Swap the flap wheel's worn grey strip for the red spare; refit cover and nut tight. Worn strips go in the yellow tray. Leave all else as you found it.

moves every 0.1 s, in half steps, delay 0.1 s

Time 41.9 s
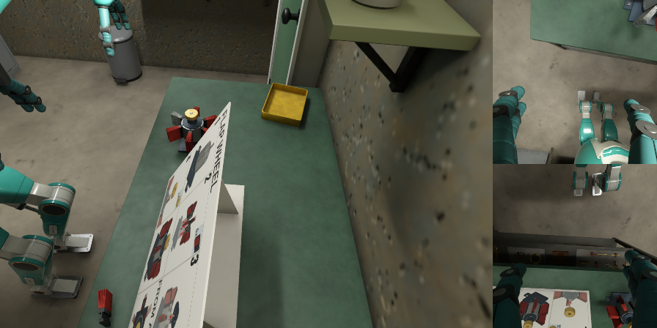C551 R405593341500600500493500600126t500425646i512574647m488574647e381555272 L422596435499600500506500400126t500575645i512426647m488426647e367554482

hold
B504500498
B514502493
B527503487
B540504480
B550505475
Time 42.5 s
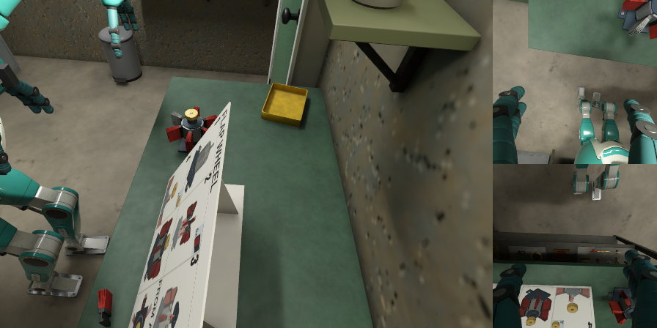C551 R414593339501600500496500600126t500425646i512574647m488574647e388555271 L434596432500600500503500400126t500575645i512426647m488426647e382554481

B557506472
B560506470
B560506470
B557506471
B551505474
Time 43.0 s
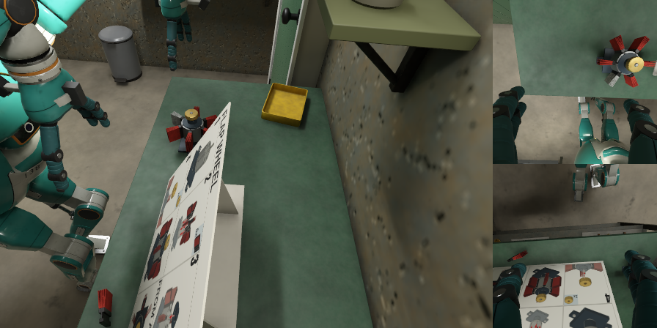C551 R443594331500600500508500600126t500425646i512574647m488574647e408555266 L473596421499600500491500400126t500575645i512426647m488426647e425554476

B542504479
B531503485
B517502491
hold
hold
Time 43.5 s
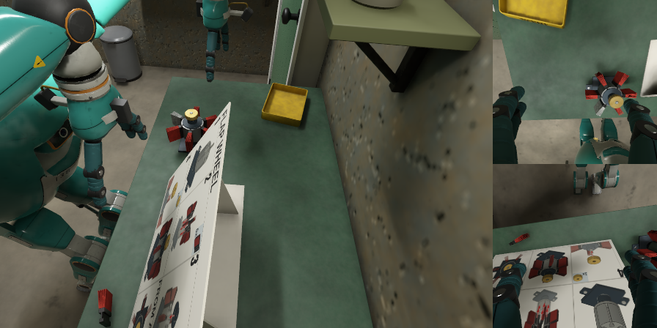C551 R455594326500600500513500599126t500425646i512574647m488574647e417555263 L490596414499600500486500401126t500575645i512426647m488426647e445554471

hold
hold
hold
hold
hold
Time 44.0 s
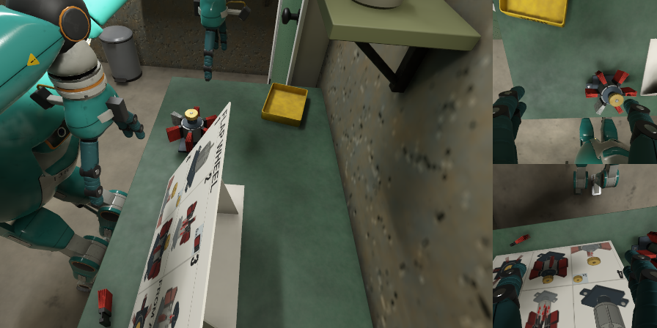C551 R454593326500600500513500599126t500425646i512574647m488574647e416555263 L489596415499600500486500401126t500575645i512426647m488426647e444554472

L493500490500526500500t500497500i500503500m500503500
L489502481500554500500t500489500i500511500m500511500
L486504476500570500500t500488500i500512500m500512500
L485504474500576500500t500489500i500511500m500511500e508502490
L484504472500580500500t500492500i500511500m500511500e508500487
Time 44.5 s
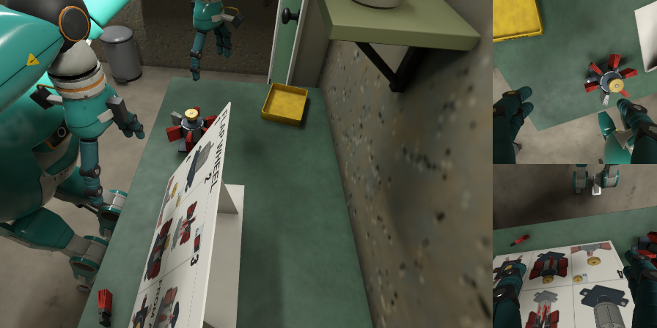C551 R454593326500600500513500599126t500425646i512574647m488574647e416555263 L486596410500600500442500419107t500563646i512438647m488438647e446555470

L482504471500580500500t500494500i500511500m500511500e511504488
L484504472500580500500t500495500i500511500m500511500e511504488
L485502471500580500500t500495500i500511500m500511500
L484502472500580500500t500493500i500511500m500511500
L484504472500580500500t500492500i500511500m500511500
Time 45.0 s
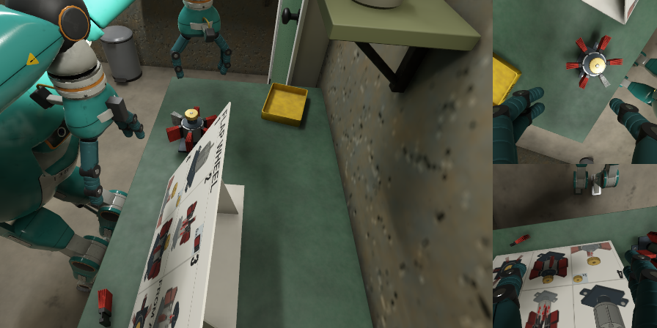C551 R454593326500600500513500599126t500425646i512574647m488574647e416555263 L481597401500600501401500489079t500553646i512456647m488456647e450557466

L484504472498580501500t500491500i500512500m500512500e511506485
L484506472500580500500t500491500i500512500m500512500e511506485
L484508472500580500500t500491500i500510500m500510500e513508484
L485514471500580500500t500492500i500505500m500505500e513510487
L485524471500578500500t500489500i500504500m500504500
